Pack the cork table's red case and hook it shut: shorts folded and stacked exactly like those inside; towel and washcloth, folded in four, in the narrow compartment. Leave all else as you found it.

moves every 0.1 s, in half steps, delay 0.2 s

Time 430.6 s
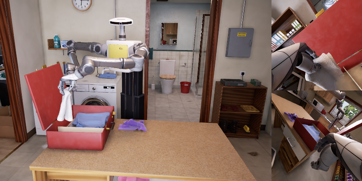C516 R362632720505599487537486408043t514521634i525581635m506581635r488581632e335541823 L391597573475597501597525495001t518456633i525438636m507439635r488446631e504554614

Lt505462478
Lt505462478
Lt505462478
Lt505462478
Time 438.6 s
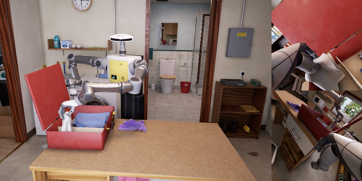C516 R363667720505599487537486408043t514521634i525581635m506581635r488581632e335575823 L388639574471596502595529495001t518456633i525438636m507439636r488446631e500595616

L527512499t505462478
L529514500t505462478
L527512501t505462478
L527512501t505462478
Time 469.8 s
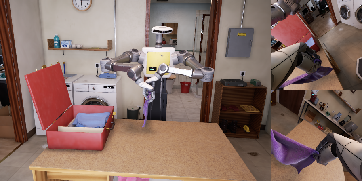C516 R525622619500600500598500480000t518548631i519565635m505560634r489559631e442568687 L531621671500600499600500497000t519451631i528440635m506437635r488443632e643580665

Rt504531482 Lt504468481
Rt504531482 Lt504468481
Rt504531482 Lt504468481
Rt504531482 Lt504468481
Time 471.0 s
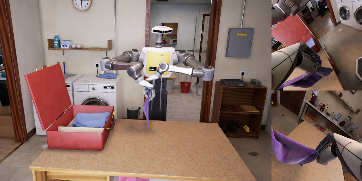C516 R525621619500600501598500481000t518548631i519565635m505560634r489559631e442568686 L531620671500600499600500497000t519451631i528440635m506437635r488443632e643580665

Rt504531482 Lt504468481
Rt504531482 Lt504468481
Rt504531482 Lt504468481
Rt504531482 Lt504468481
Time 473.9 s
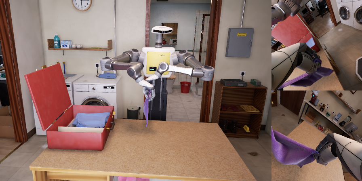C516 R525621618500600501598500481000t518548631i519565635m505560634r489559631e442568686 L530620670500600500600500498000t519451631i528440635m506437635r488443632e642580664

R481500478t504531482 L481504484502496501500t504468481
R483498481498502501500t504531482 L481504484t504468481
R481500480t504531482 L482504483502496501500t504468481
R483502481t504531482 L484506483t504468481
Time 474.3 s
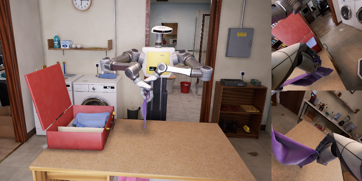C516 R521621615500600500598500480000t518548631i519565635m505560634r489559631e443568686 L526621667500600500600500499000t519451631i528440635m506437635r488443632e639580664

R496510484500504500500t504531482 L492512490t504468481
R513518489500506500500t504531482 L504522495t504468481
R524526494500506500500t504531482 L511528499t504468481
R526526495498506499500t504531482 L513530499t504468481
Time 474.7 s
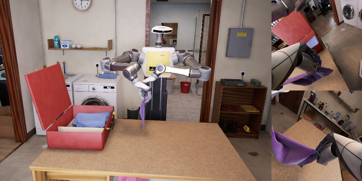C516 R519623611500600500598500478000t518548631i519565635m505560634r489559631e444569685 L523623662500600501600500501000t519451631i528440635m506437635r488443632e636581663

R526528495498506499500t504531482e522514487 L512530501t504468481
R524528494t504531482e522510489 L510530501t504468481
R524526494500506500500t504531482e524514488 L511532499t504468481
R524528494499506502500t504531482 L511530499t504468481
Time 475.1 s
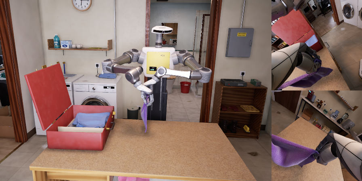C516 R524629610500600500597500475000t518548631i519565635m505560634r489559631e447572684 L525629661500600501600500501000t519451631i528440635m506437635r488443632e638585665

R526528495498506501500t504531482 L516530500499498502500t504468481
R528528495498504499500t504531482 L520530501t504468481
R532528496498504499500t504531482 L522530502501496504500t504468481
R532526496500504500500t504531482 L522530502501496504500t504468481
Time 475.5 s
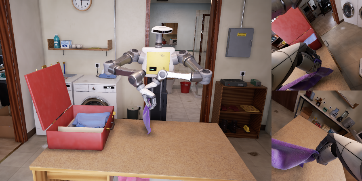C516 R528635609500600500596500472000t518548631i519565634m505560634r489559631e451575682 L528635660499600501600501501000t519451631i528440635m506437635r488443632e642589667

R532526496500504500500t504531482 L524530503501496504500t504468481e527518516
R531526494498504499500t504531482 L524530503501496504500t504468481
R531528494498504499500t504531482 L522530502501496504500t504468481
R530528496498504499500t504531482 L522532502501496504500t504468481
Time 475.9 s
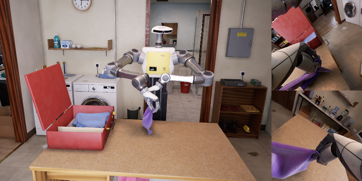C516 R535640608500600500595500470000t518548631i519565634m505560634r489559631e456579680 L532641659496600500600504504000t519451631i528440635m506437635r488443632e647593670

R532526496498504499500t504531482 L522530504t504468481
R532526496498504499500t504531482 L522530504501498504500t504468481
R531526494498504499500t504531482 L522530502501496504500t504468481
R530528496500506500500t504531482 L522532504501496504500t504468481
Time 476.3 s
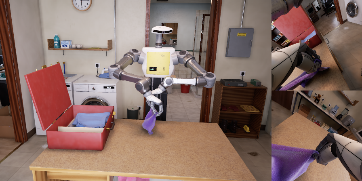C516 R541646607500600500595500468000t518548631i519565634m505560634r489559631e461583679 L537646659494600500600506506000t519451631i528440635m506437635r488443632e652596674

R532528496t504531482e538512490 L524532504501496504500t504468481
R532528496t504531482 L526532505t504468481
R533526495t504531482 L530532504501496504500t504468481
R533528495t504531482 L528532506t504468481
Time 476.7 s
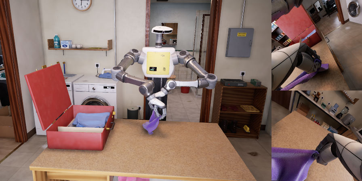C516 R547652607500600500594500466000t518547631i519565634m505560634r489559631e465585678 L541651658491600500599509508000t519451631i528440635m506437635r488443632e656599678

R533528495t504531482 L529532506501496504500t504468481
R532528496t504531482 L528532506501496504500t504468481
R530526496t504531482 L528534506501496504500t504468481
R533526495t504531482 L527532507499498504500t504468481
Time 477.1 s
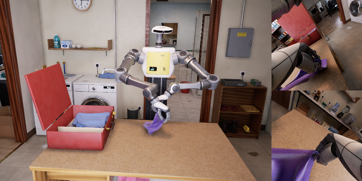C516 R554659606500600501594500466000t518547631i519565634m505560634r489559631e474589677 L548658657488599499599512511000t519451631i528440635m506437635r488443632e663603684

R533526495t504531482 L527532507501498504500t504468481
R533526495t504531482 L527532507501496504500t504468481
R531526494t504532482 L528532506501496504500t504468481
R530526496t504532482 L527532507501496504500t504468481
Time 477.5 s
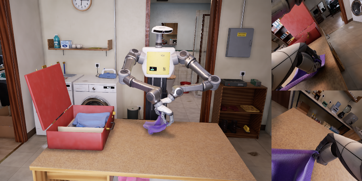C516 R561665605500600501594500466000t518547631i519565634m505560634r489559631e482593676 L553664657485599499598515513000t519451631i528440635m506437635r488443632e668605689

R526522497t504532482 L523530508t504468481
R522518496t504532482 L519526507t504468481
R518516495t504532482 L515520506t504468481
R516516496t504532482 L514520508t504468481
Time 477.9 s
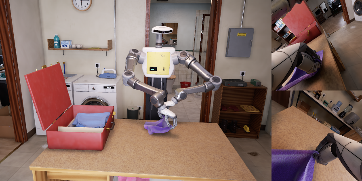C516 R567670605500600501594500466000t518547631i519565634m505560634r489559631e490595676 L559670656483598498597518515000t519451631i528440635m506437635r488443632e671606693

R516514496t504532482 L516520509t504468481
R518514497t504532482 L516520509t504468481
R518514497t504532482 L516520509t504468481
R517514498t503530483i503478491 L514520508t504468481
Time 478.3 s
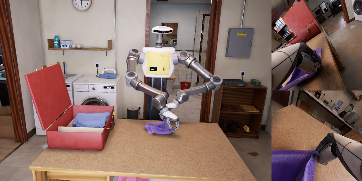C516 R570674604500600500594500466000t518547631i519565634m505560634r489559631e494597677 L562673656483598498597518515000t519451631i528440635m506437635r488443632e673606694

R509508496t502524488i503481493m501494497 L510516509t502475487i494518492m500512495r500500499
Rt502521490i501483494 Lt500493497i495508497m501506497r500497500
R498496499t501516493i498488496m500495498r500501500 Lt498510502i496498500m501500499r500493500
R498494499t499503499i499495499m500499500r500503500 Lt498513503i497495501m501499500r500494500
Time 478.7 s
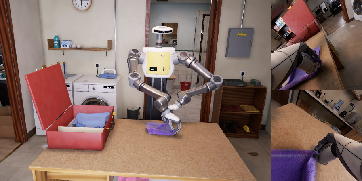C516 R574677604500600500594500466000t518547632i525563635m506562634r489559631e501598678 L566677656483598498597518515000t519451631i529441635m505437636r488442632e674605695

Rt498492502i500501500m500502501r500505500 L498500508t498511502i498496500r501495499
Rt498491503i500501501 Lt499506501
Rt498489502i500504501m500505501r500505500 L499498502t499504500i500497500m500497500r500497500
Ri500504500m500504500 Lt500501500
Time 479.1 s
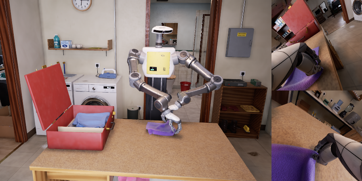C516 R574677603500600500594500465006t517541633i525563635m506563635r489563631e501598677 L565677657483598498597517515012t516464634i524436635m507436635r489435631e674606695

R498498506t500497500i500502500
hold
Rt500501500
Rr500501500 Lt500501500i500499500m500499500r500499500
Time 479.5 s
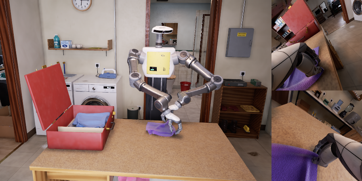C516 R574677603500600500594500465018t516533635i525567636m506567635r489567631e501598677 L566677656483598498597517515016t516466634i525433636m507433635r489433631e674606695

R499496504t500498499i500503499m500502500r500503500 L499498502t500503500i500497500m500497500r500497500
hold
Rt500498500i500502500m500502500
Rt500498500i500502500m500502500r500502500
Rt499497500i500503500m500503500r500503500 Lt500503500i500497500m500497500r500497500
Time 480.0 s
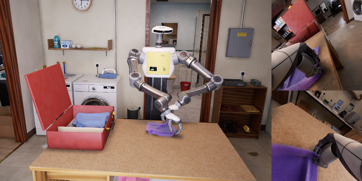C516 R574677603500600500594500465022t515531634i525570635m506570635r489571631e501598677 L566677656483598498597517515022t515469634i525430636m507430635r489430631e674605695

R499496504
hold
Rt500499500i500501500m500502500r500501500
Rt500497500i500503500m500503500r500503500 L499496502t500503500i500497500m500497500r500497500
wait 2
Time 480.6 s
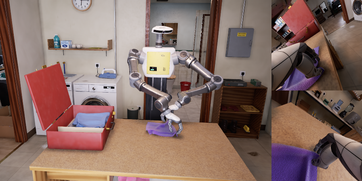C516 R574677603500600500594500465027t515529634i525573635m506573635r489573631e501598677 L566677656483598498597517515027t515471634i525428636m507428635r488427631e674605695

Rt500498500i500501500m500501500r500501500
R499496504t500497500i500503500m500503500r500503500 Lt500503500i500497500m500497500r500497500
Ri500502500
L499498504
Rt500498500i500501500m500501500r500501500
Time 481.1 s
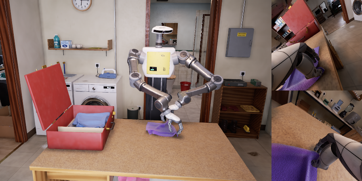C516 R574677603500600500594500465036t514524634i525577635m506577635r489578632e502598677 L566677656483598498597517515036t514475634i525423636m507423635r488422631e675605695

Rt500497500i500503500m500503500r500503500 Lt499503500i500497500m500497500r500497500
R499496504 L499498502
hold
Rt500499500i500501500m500501500 L499496502
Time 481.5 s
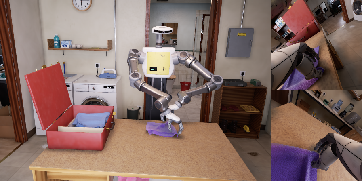C516 R574677603500600500594500465041t514522634i525580635m506580635r489580632e502598677 L566677656483598498597518515041t514478634i525420636m507420636r488420631e675605695

R498484506t500499500 L498484501501502496500t500501500m500499500
R498468506t500498500i500501500m500501500r500501500 L498470501500502494500
R497460503t500499500e486476490 L496462501500502492500t500501500i500499500r500499500
R497460503t500499500i500502500m500501500r500502500 L495460503500504492500
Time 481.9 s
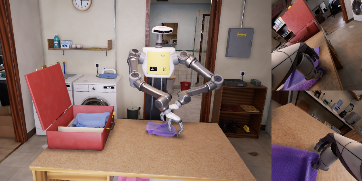C516 R575674603500600500594500465044t514520634i525581635m506581635r489582632e500597677 L566674656485599499598515514044t514479634i525419636m507419636r488418631e675603694

R499458504t500499500i500501500m500501500r500501500 L498460501502504492500t500502500i500499500m500499500r500499500
R495460505 L497462503502504492500i500499500r500499500
R480468505500498500500 L489470503502502494500t500501500
R461478508 L476478504499502496500
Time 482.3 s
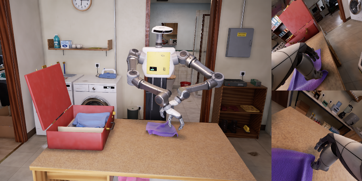C516 R574666603500600500594500465047t513519634i525582635m506583635r489583632e495592675 L566666656490599500599510512047t513481634i525418636m507418636r488417631e675598690

R450484509500498500500 L470484504
R446484508500498500500 L470484504501502498500
R448484506500496500500 L471484507501502498500
R450484507 L471484507
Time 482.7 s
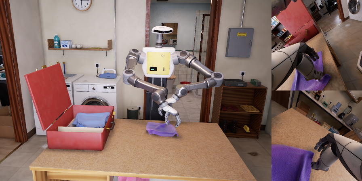C516 R566663604500600499594500467047t513519634i525582635m506583635r489583632e485591675 L561663657492600500599508511047t513481634i525418636m507417636r488417631e671597687

R450484507500498500500 L472484505499502498500
R448482508500498500500 L472484505
R448484508500496500500e463488504 L470486504501502496500
R450484507e468486504 L472486505
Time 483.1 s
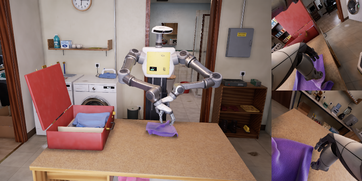C516 R556660605500600499595500469047t513519634i525582635m506583635r489583632e476590677 L556660657494600500599506509047t513481634i525418636m507417636r488417631e667598684

R467488505 L480488505
R486494505
hold
hold
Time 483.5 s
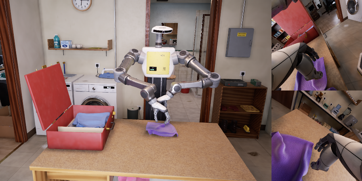C516 R549658605500600499595500470047t513519634i525582635m506583635r489583632e470588677 L552658658495600501599505509047t513481634i525418636m507417636r488417631e663598681

R481492503500498500500 L489494503
R459486505 L476488504499502498500
R446484506501498498500 L470484504
R450486507501496498500 L472486505
